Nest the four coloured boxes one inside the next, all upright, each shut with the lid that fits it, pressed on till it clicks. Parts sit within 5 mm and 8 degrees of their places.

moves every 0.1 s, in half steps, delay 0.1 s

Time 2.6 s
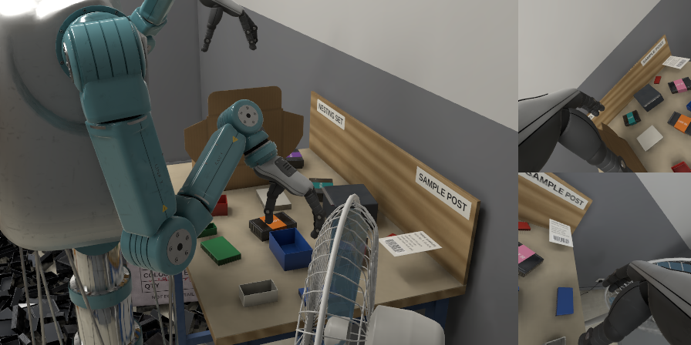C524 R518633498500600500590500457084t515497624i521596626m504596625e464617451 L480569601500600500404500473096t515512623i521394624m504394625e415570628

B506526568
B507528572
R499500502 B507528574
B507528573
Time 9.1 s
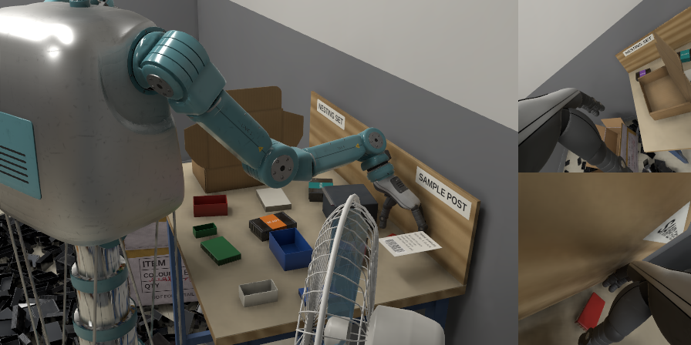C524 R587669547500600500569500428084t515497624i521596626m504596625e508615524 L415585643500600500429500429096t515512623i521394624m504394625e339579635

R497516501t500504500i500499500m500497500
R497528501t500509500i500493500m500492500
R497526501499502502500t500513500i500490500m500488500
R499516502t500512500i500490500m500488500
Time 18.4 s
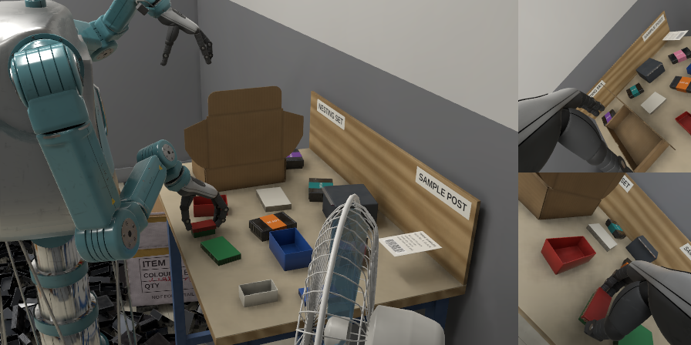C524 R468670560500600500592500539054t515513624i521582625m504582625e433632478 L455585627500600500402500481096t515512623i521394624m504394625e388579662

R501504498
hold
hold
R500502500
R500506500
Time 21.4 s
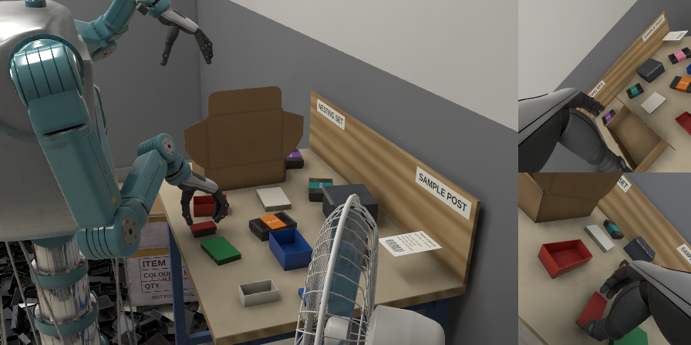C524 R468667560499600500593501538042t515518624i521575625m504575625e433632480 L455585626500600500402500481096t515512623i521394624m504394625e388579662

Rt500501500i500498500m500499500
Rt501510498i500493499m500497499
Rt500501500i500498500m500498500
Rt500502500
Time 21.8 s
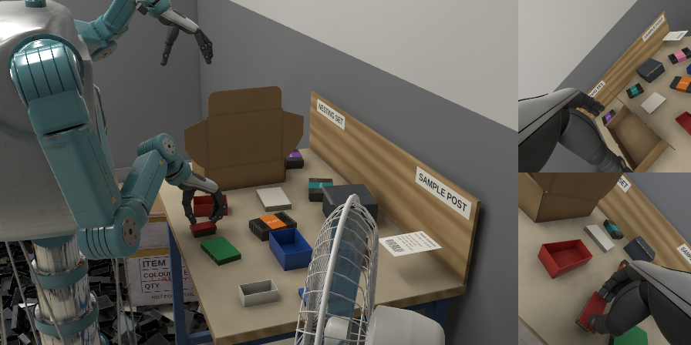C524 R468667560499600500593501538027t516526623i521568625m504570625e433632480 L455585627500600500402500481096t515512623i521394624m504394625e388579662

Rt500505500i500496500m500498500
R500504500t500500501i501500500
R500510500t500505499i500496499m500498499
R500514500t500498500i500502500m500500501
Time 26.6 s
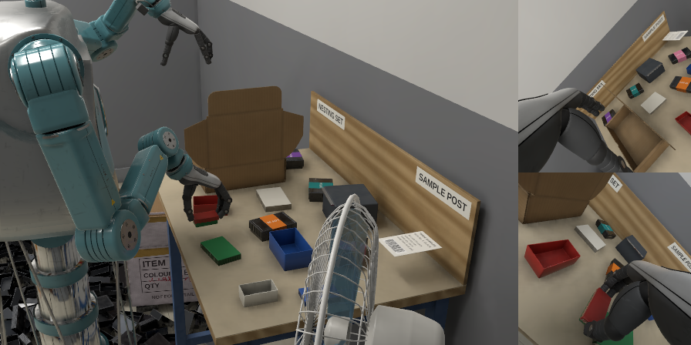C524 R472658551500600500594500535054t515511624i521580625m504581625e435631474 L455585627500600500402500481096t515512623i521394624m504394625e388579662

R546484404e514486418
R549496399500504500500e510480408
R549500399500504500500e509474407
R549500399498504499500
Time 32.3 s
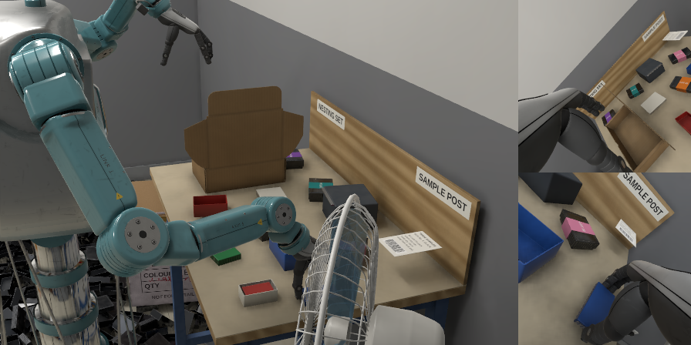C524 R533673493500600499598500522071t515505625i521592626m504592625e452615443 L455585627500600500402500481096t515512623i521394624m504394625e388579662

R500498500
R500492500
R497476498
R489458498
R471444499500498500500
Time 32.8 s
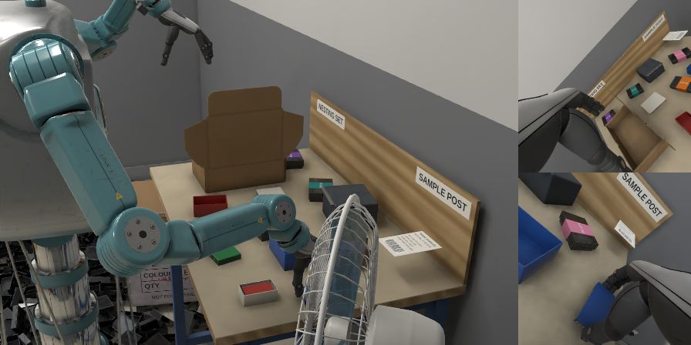C524 R532670493500600500598500522071t515505625i521592626m504592625e452614441 L455585627500600500402500481096t515512623i521394624m504394625e388579662

R450442498500496500500
R432454497500494500500e474478450
R421474495
R417490495501494503500
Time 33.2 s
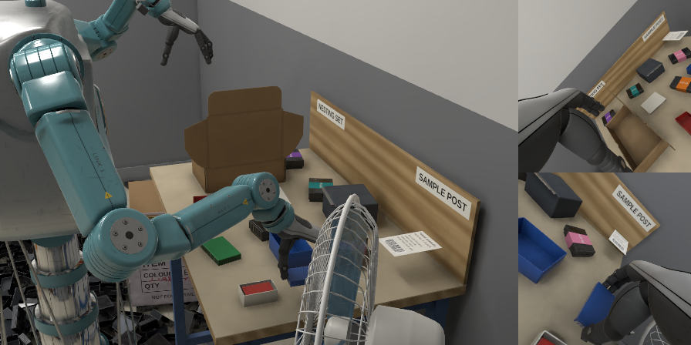C524 R521660493501600499597499525071t515505625i521592626m504592625e446610431 L455585627500600500402500481096t515512623i521394624m504394625e388579662

R419500496501494503500
R432506497500494500500
R453508497
R475506499
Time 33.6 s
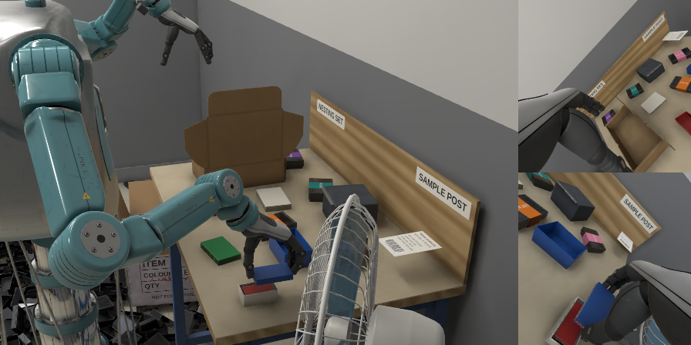C524 R505660491501600500596500528071t515505625i521592626m504592625e438608424 L455585626500600500402500481096t515512623i521394624m504394625e388579662

hold
R500502500
hold
hold
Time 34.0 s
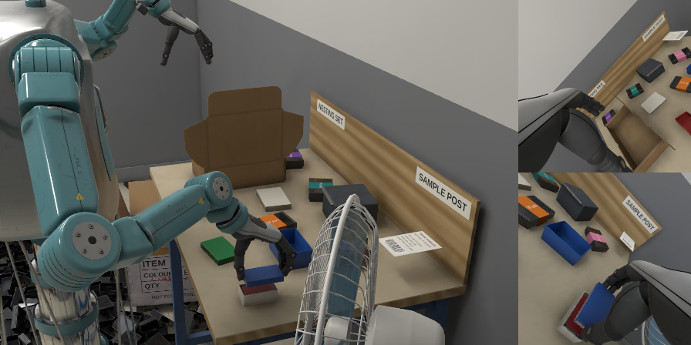C524 R503660491500600500596500528071t515505625i521592626m504592625e438608424 L455585627500600500402500481096t515512623i521394624m504394625e388579662

hold
R498508499508498510500
R498516499518498517500
R502520497519498518500
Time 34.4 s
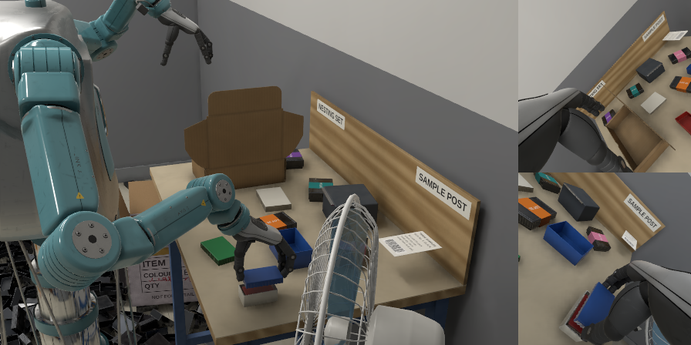C524 R503662491494600505596504529071t515505625i521592626m504592625e438607423 L455585627500600500402500481096t515512623i521394624m504394625e388579662

R502518497518500517500
R501516498510500511500
R500514500
R496508502
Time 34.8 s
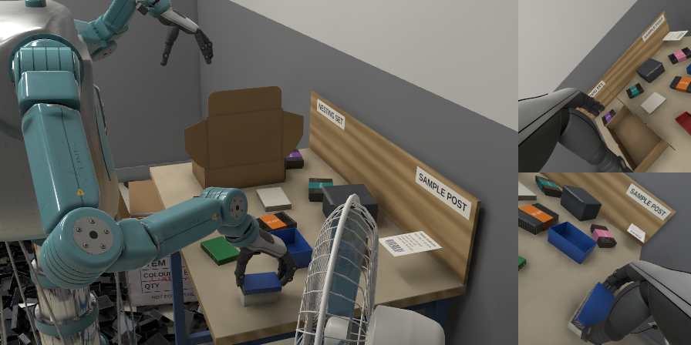C524 R503666491486598513595510530071t515505625i521592626m504592625e439606423 L455585627500600500402500481096t515512623i521394624m504394625e388579662

R495502501
R493500503
R492500505
R491504507494500494500t500528497
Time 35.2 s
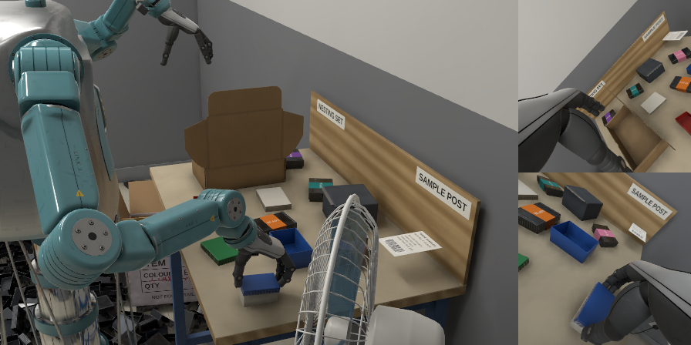C524 R501666492486598513595510530071t515505625i521592626m504592625e438606423 L455585627500600500402500481096t515512623i521394624m504394625e388579662

R491506507488500486500
R491508507482500480500
R491508507481500482500
R495508504488500488500
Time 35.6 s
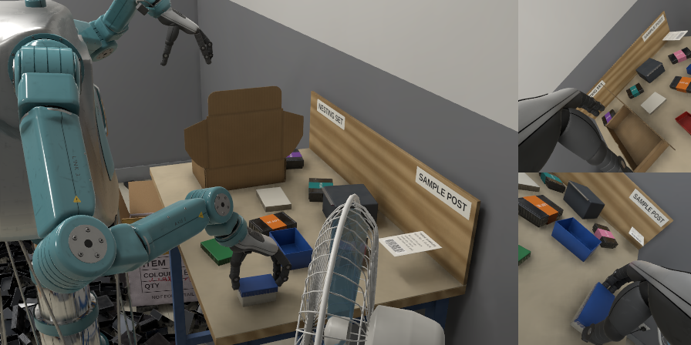C524 R500667493498600502595502530071t514505625i521591626m504592625e435611426 L455585627500600500402500481096t515512623i521394624m504394625e388579662

R499504502496500495500
R500504500
R500506500
hold
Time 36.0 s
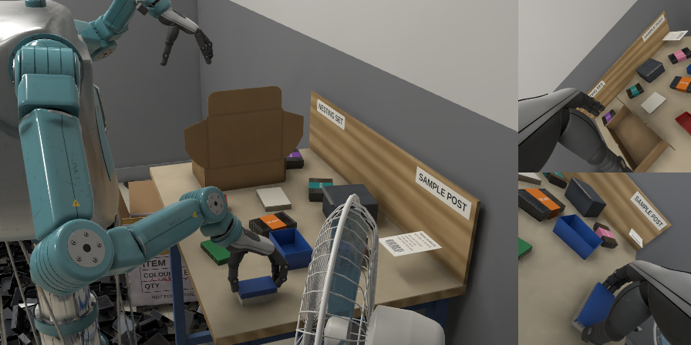C524 R500669493500600500596500530071t514505625i521591626m504592625e434612427 L455585626500600500402500481096t515512623i521394624m504394625e388579662

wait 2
R500504500
R500508500
R500512500
R500514500
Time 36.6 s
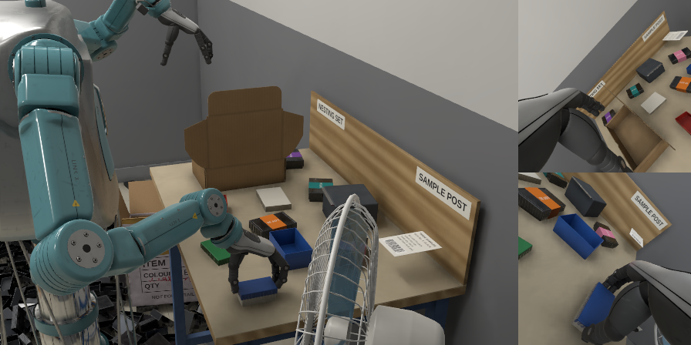C524 R500669493500600500596500530071t514505625i521591626m504592625e434612427 L455585627500600500402500481096t515512623i521394624m504394625e388579662

R500514500t502529497
R498516499
hold
hold
R498516499
R498518499
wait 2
R499516497
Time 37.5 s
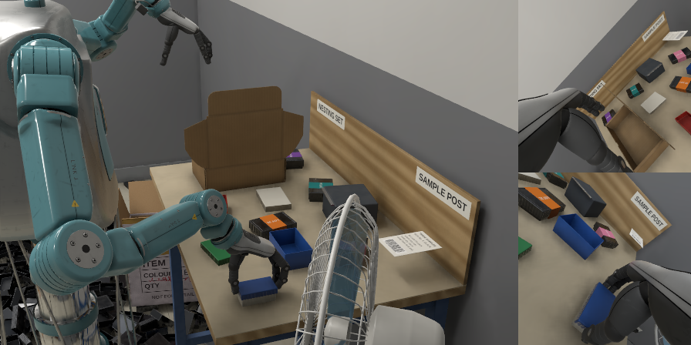C524 R500669493501600500595499530071t514504624i521590626m504591625e434612427 L455585627500600500402500481096t515512623i521394624m504394625e388579662

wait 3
R500500500t501515500i500491500m500495500
Rt499500500i500499500m500499500
R500502500t500499500i500501500m500501500
R498498499t500499500i500502500m500502500
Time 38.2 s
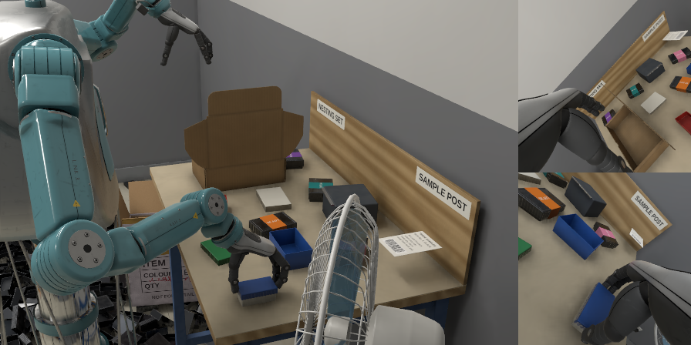C524 R501669493500600500596500530074t514502624i521591626m504591625e434612427 L455585627500600500402500481096t515512623i521394624m504394625e388579662

R499486502t500499500i500502500m500502500
R501474503499500502500t500499500i500502500m500502500
R502478501t500499500
R500490500t501498500
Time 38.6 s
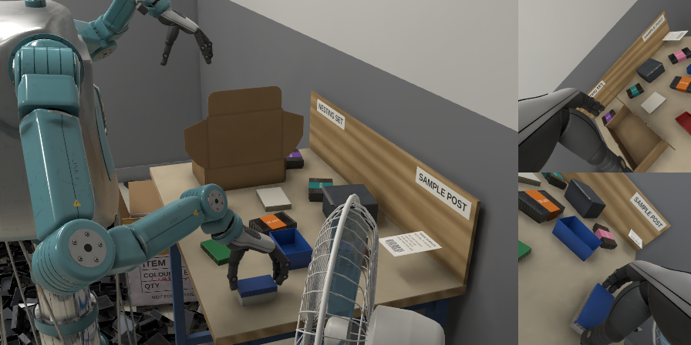C524 R500666494499600500596501530078t514501624i521594626m504594625e435611426 L455585627500600500402500481096t515512623i521394624m504394625e388579662

Ri500499500
hold
Rt501503500m500497500
Rt501509500i500494500m500491500
Rt500512500i500490500m500488500
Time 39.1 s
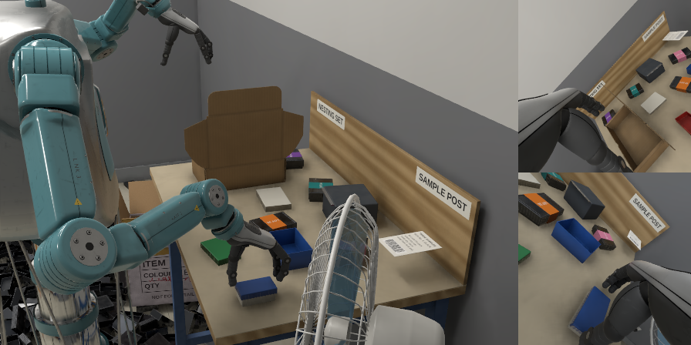C524 R500665494499600499596501530077t515501624i521593626m504593625e435611426 L455585627500600500402500481096t515512623i521394624m504394625e388579662

Rt500512500i500490500m500488500
Rt500510500i500490500m500494500
Rt500504500i500496500m500495500
Rt500503500i500495500m500496500
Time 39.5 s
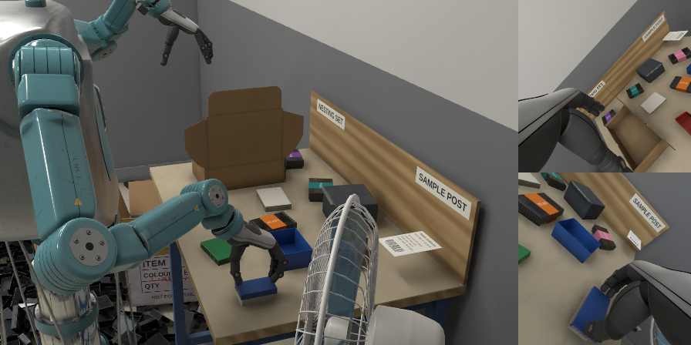C524 R500665494499600499596501530051t515514624i521580626m504580625e435611426 L455585627500600500402500481096t515512623i521394624m504394625e388579662

Ri500498500m500499500
R500502500t501510499i500492499m500497500
R500506500t500501500i500498500m500499500
R500512500i500501500
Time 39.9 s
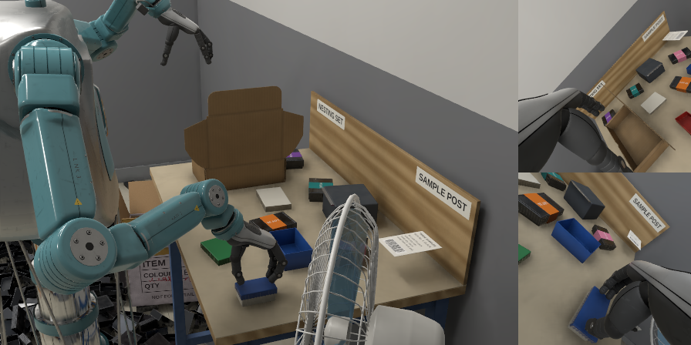C524 R500665494499600499596501530041t516520624i521575625m504577625e435611426 L455585627500600500402500481096t515512623i521394624m504394625e388579662

R500514500i500503500
R500514500
R498518499
R497524498
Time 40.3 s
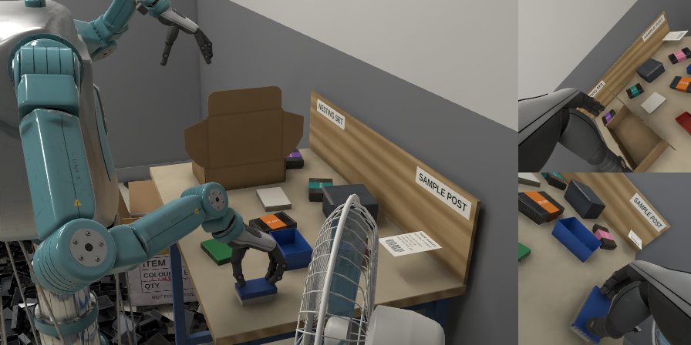C524 R501667494500600500595500530043t515517624i521575625m504576625e435612427 L455584627500600500402500481096t515512623i521394624m504394625e388579662

R497528498i501503500
R497530498i501504501m500502501
R497532498i501504501
R495534497i501505501m501502501
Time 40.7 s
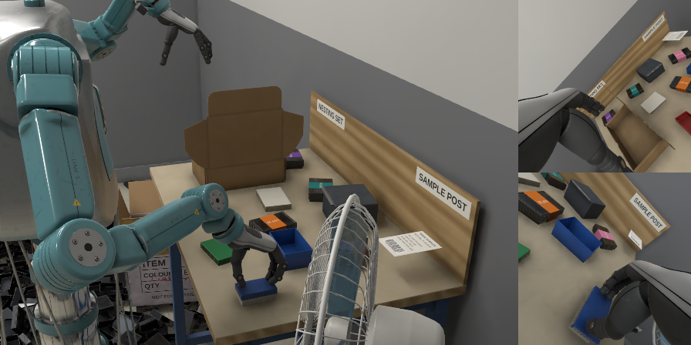C524 R501667494500600500595500530044t515516624i521574625m504575625e435612427 L455585627500600500402500481096t515512623i521394624m504394625e388579662

Rm501503501
Ri501506501
Rt500501501i501507501
hold
Ri500508501m500503502
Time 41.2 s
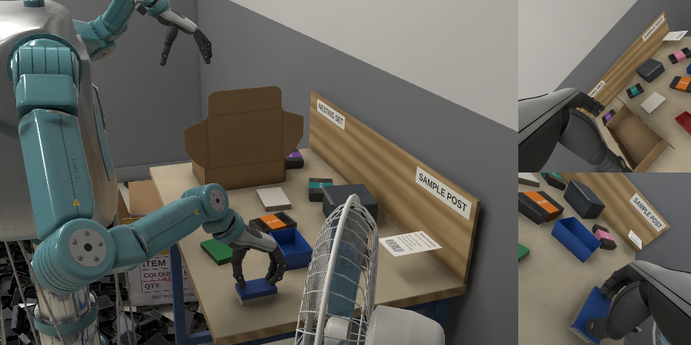C524 R501667494500600500596500530045t515516624i521575625m505576625e435612427 L454585627500600500402500481096t515512623i521394624m504394625e388579662

Rt500501501i500507501m500503502
R503502499500500500500t501498501i500509501m500506502
R501496498499500502500t501492501i500516500m500514501
R502492501t501484500i500519499m499520500
R496490500t500482499i500513499m499517499
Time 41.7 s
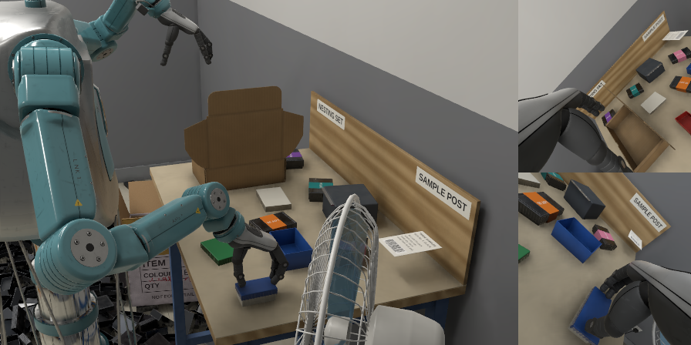C524 R501666494499600500595501530060t515512625i521589626m505585627e435612427 L455585626500600500402500481096t515512623i521394624m504394625e388579662

R495488497498502499500t500483499i500511500m500515499
R498494496t500488498i500504500
Rt500493499i500503500
hold
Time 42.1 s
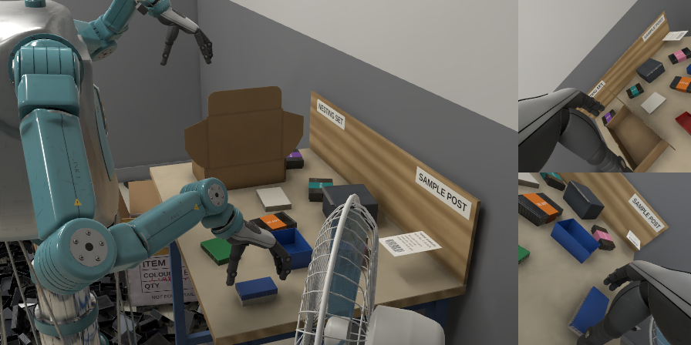C524 R500665493499600499596501529095t515492624i522602625m504603626e435611427 L455584626500600500402500481096t515512623i521394624m504394625e388579662

Rt500499500
hold
hold
R501514498501496498500t500507501i499493501m500495500
R499526497501494498500t500512501i499488501m500489500
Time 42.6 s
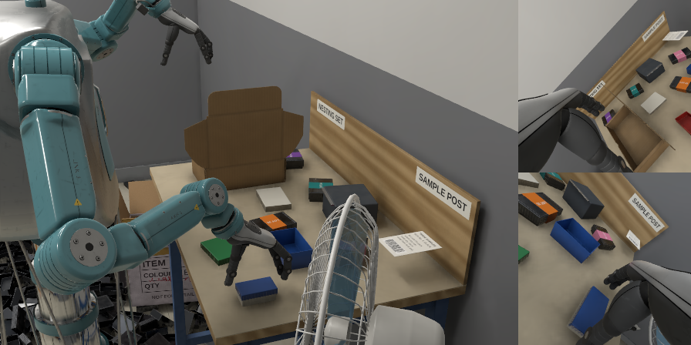C524 R501665493500600499595500530095t515492624i521601626m504603625e435611426 L455585627500600500402500481096t515512623i521394624m504394625e388579662

R499526497t500512500i500488500m500488500
R500516500502498501500t500509499i500491499m500488500
R500508500t500502500i500496500m500488500
Ri500501500m499500500
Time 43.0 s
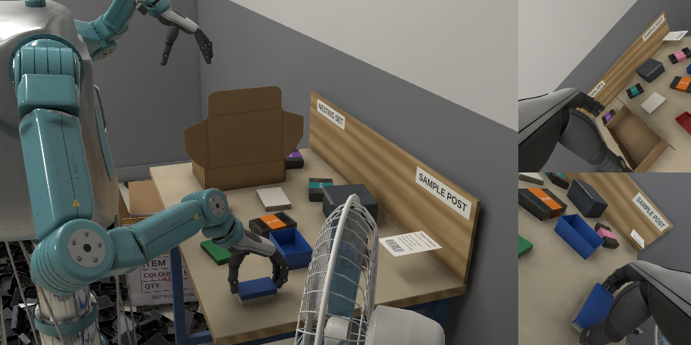C524 R501669493500600500595500532074t515501624i521590625m504590626e434612426 L455585627500600500402500481096t515512623i521394624m504394625e388579662

Rt500514501i500495501m500499500
Rt500526499i500488500m500497499
R500502500t501532497i500481499m500491499
Rt501529497m500490499
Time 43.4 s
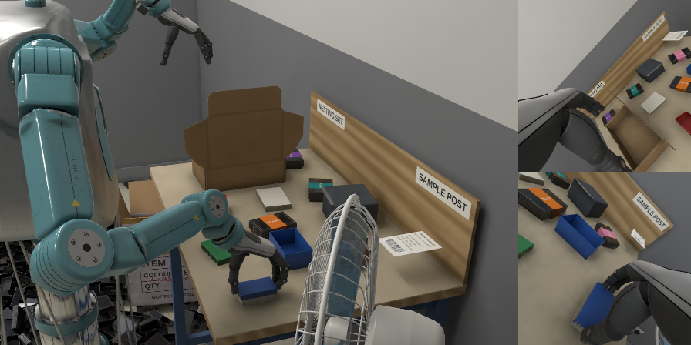C524 R500669493500600500595500532071t515504625i521590626m504591625e434612426 L455585627500600500402500481096t515512623i521394624m504394625e388579662

R500498500
R500490500
R501472503i499481499
R499454509501502498500
R496438523500506500500
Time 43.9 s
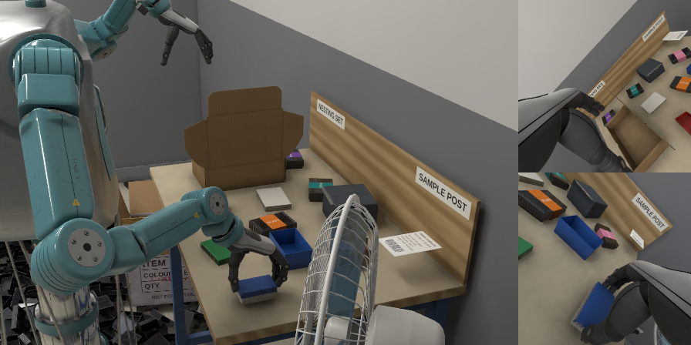C524 R500665493500600500595500532071t515504624i521590626m504591625e435610426 L455585626500600500402500481096t515512623i521394624m504394625e388579662

R491434539500508500500
R487448560500512500500
R485468572500516500500
R486482566500514500500
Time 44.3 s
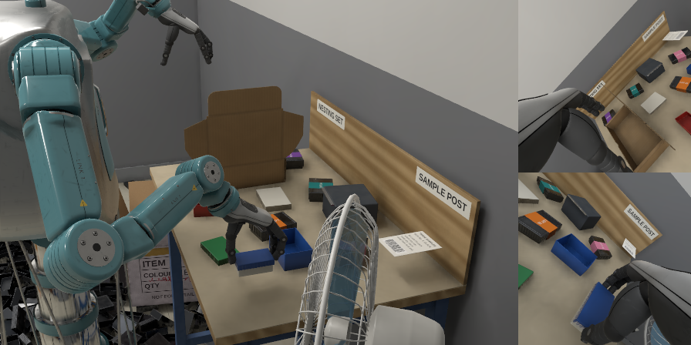C524 R498654503500600500597500525071t515504624i521590625m504591625e439617436 L455585626500600500402500481096t515512623i521394624m504394625e388579662

R489490549500510500500
R494496526
R497500510500502500500
R500500500
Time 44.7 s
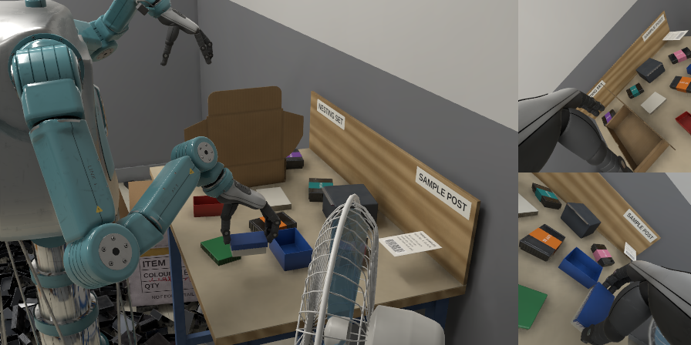C524 R496652512500600500598500518071t515504624i521590625m504591625e440622443 L455585627500600500402500481096t515512623i521394624m504394625e388579662

hold
B500500501
B500500510
Rt503528497 B500499527
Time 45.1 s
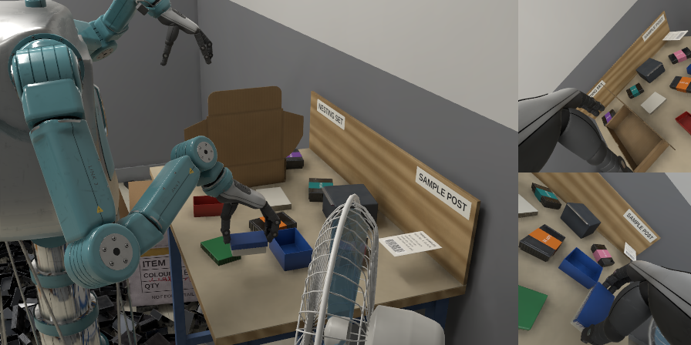C524 R496652512500600500598500518071t515504624i521590625m504591625e440622443 L455585627500600500402500480096t515512623i521394624m504394625e388579662

B499499544
B499499556
B499498560
B499498557
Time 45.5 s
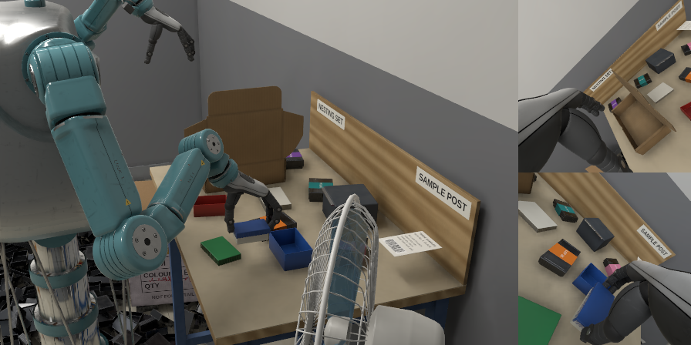C524 R498652529500600500594500534071t516504624i521590625m504591625e453622452 L438585636500600500406500465096t515512623i521394624m504394625e366579660

B499499547
B499500531
Rt500528497 B500500513
hold
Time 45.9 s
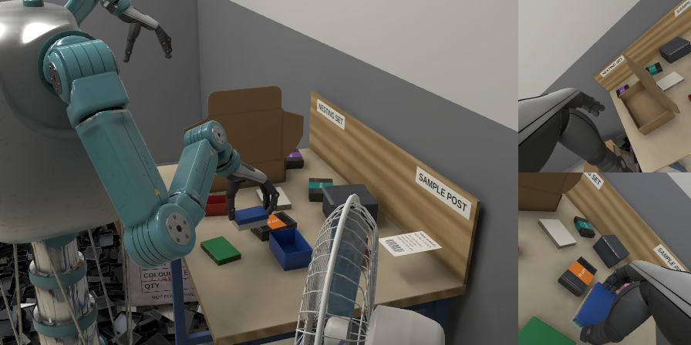C524 R497652540500600500590500544071t516504624i521590625m504591625e461622459 L426585640500600500411500455096t515512623i521394624m504394625e352579657

hold
hold
hold
hold
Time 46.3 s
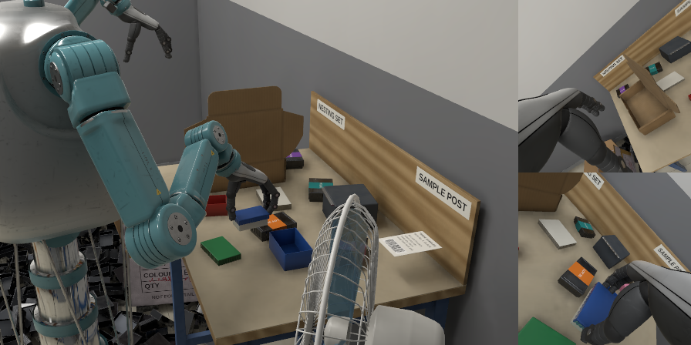C524 R497652540500600500590500543071t515504624i521590625m504591625e461622459 L427585640500600500410500456096t515512623i521394624m504394625e353579657

hold
R488502523500504500500
R474502547500510500500
R462502571500514500500
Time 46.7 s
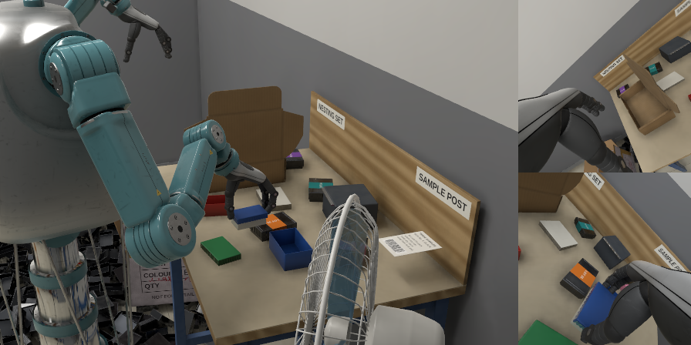C524 R495652544500600500591500540071t515504624i521590625m504591625e459624465 L427585640500600500410500456096t515512623i521394624m504394625e353579657

R454504584500516500500
R450504591500518500500
R450504591500518500500
R452504592500518500500e474506606
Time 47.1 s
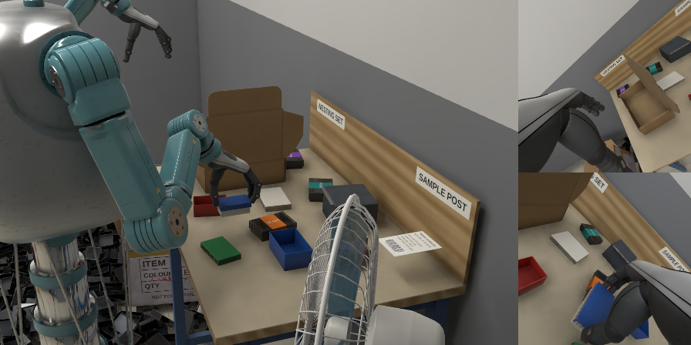C524 R484653563500600500596500528071t515504624i521590625m504591625e453630487 L427585640500600500410500456096t515512623i521394624m504394625e353579657

R452506592500518500500e473498603
R450506591500518500500e471490599
R452508588500518500500e487480592
R462512571500514500500e505476570
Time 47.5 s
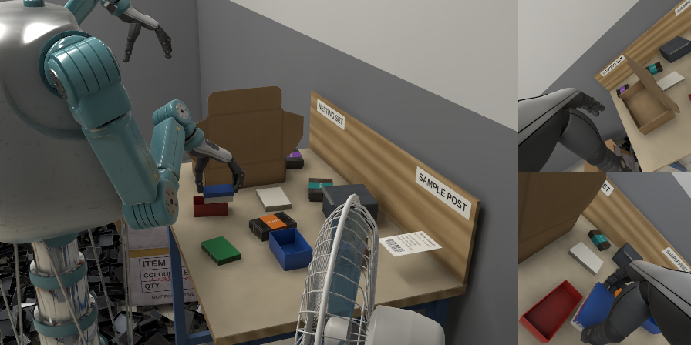C524 R474655582500600500599500515071t515504624i521590625m504591625e448628508 L427585640500600500410500456096t515512623i521394624m504394625e353579657

R473514549502510501500e509480547
R486510524e506490522
hold
hold
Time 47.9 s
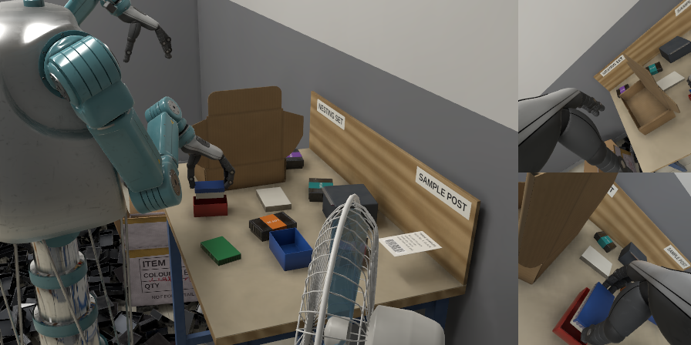C524 R470657589500600500599500510071t515504624i521590625m504591625e449625514 L427585640500600500410500456096t515512623i521394624m504394625e353579657

hold
R500510500498500499500
R500518500496498500500e511496502
R499528502e519494500
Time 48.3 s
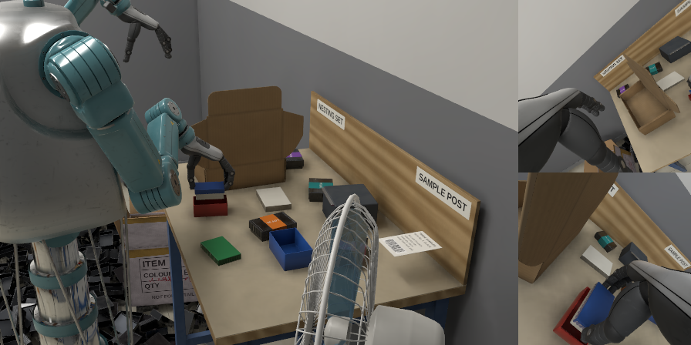C524 R470659589500600499599500511071t515504624i521590625m504591625e450625514 L427585640500600500410500456096t515512623i521394624m504394625e353579657

R502530501e523494497
R500528500e516496496
R500520500e511496497
R501512498e505498499
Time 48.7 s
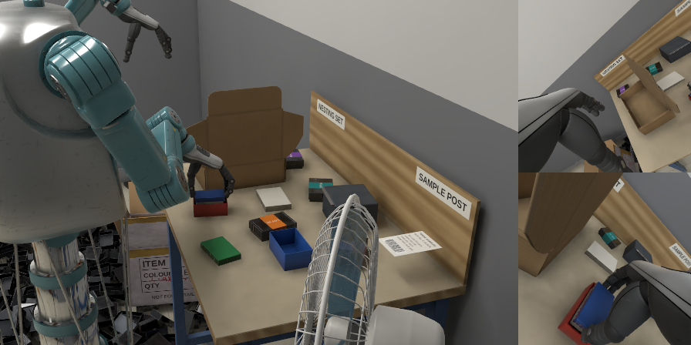C524 R470664589500600498599500511071t515504624i521590625m504591625e453624514 L427585640500600500410500456096t515512623i521394624m504394625e353579657

Re503500499
hold
hold
R500500500t501514500i499490500m501495500
R500502500t500499500i500499500m500499500e511496502
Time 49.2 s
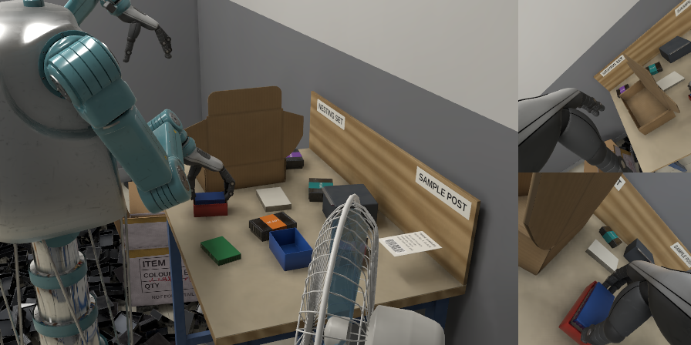C524 R470665588500600498599500511071t515504624i521590625m504591625e454624514 L427585640500600500410500456096t515512623i521394624m504394625e353579657

Ri500501500m500501500
Rt500499500i500502500m500502500
Rt500499500i500503500m500503500
R501496498t500498500i500503500m500503500
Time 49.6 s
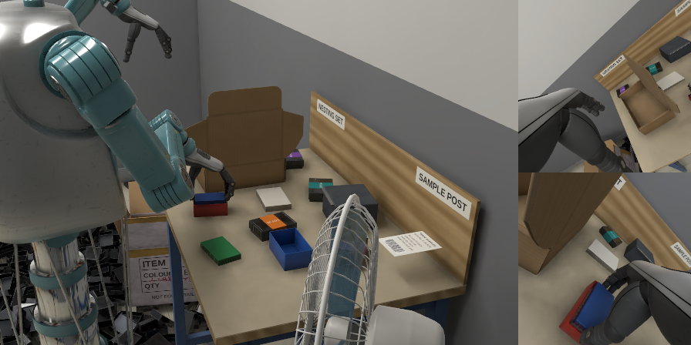C524 R470665588500600498599500511077t515501624i521593625m504593625e455623514 L427585640500600500410500456096t515512623i521394624m504394625e353579657

R504484481500496500500t500492500i500508500m500508500
R506472459500490500500t500492500i500506501m500508500
R513474428500484500500i500505500m500505500
R517482405500480500500i500501500
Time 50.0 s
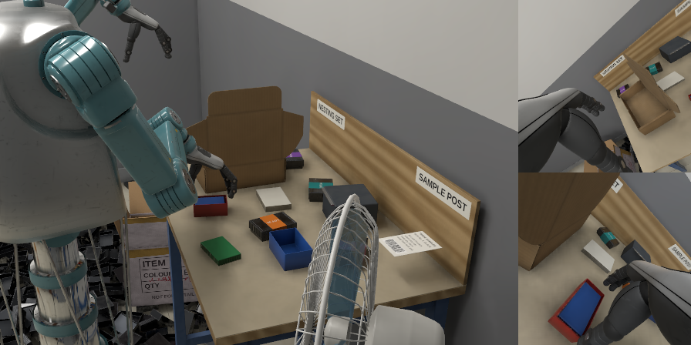C524 R472660580500600499598500518093t515493624i521601626m504601625e459625505 L427585640500600500410500456096t515512623i521394624m504394625e353579657

R517492394500476500500e542500379
R517498394500474500500e542488371
R517500394500476500500e534476369
R519504395500476500500e528464368
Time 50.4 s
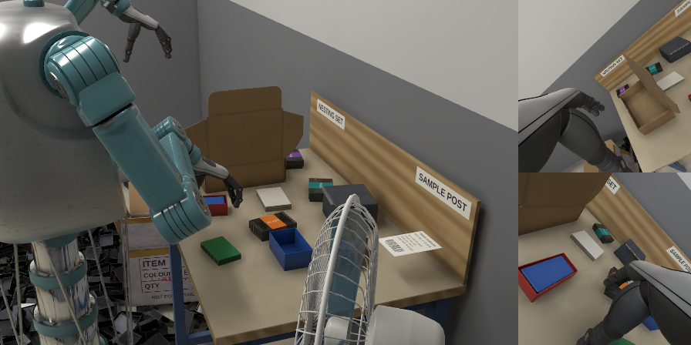C524 R476659558501600499594499535094t515492624i521601626m504601625e467623478 L427585640500600500410500456096t515512623i521394624m504394625e353579657

R518516396502476501500
R518530404499478502500
R513538431499484502500
R507540460500492500500
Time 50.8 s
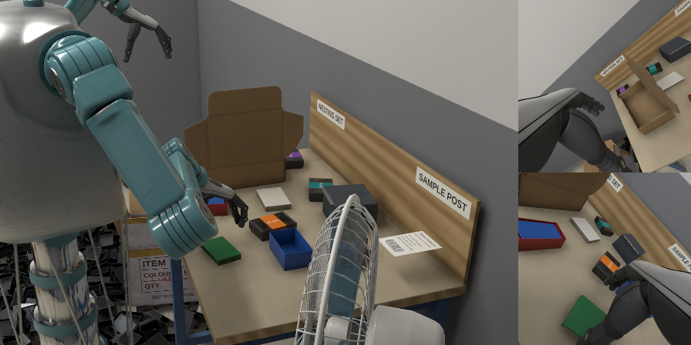C524 R479665539500600500587500549094t515492624i521601626m504601625e471613454 L427585640500600500410500456096t515512623i521394624m504394625e353579657

R503528483
R500512496
hold
hold
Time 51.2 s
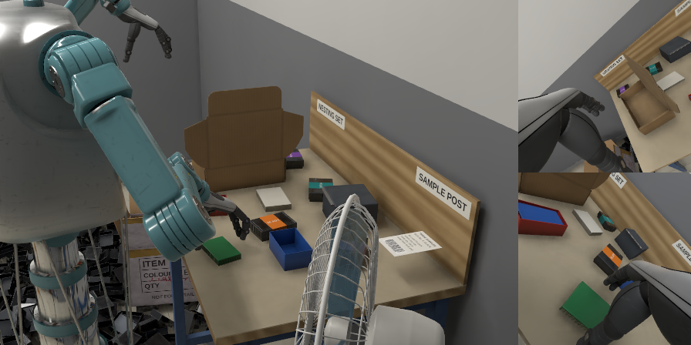C524 R480668537500600500586500550094t515492624i521601626m504601625e470612452 L427585640500600500410500456096t515512623i521394624m504394625e353579657

R500514500500498500500t500504501i500498500m500498500
R502528501t500510501i500492500m500492500
R500526500t500513500i500489500m500488500
R500514500i500490500m500488500
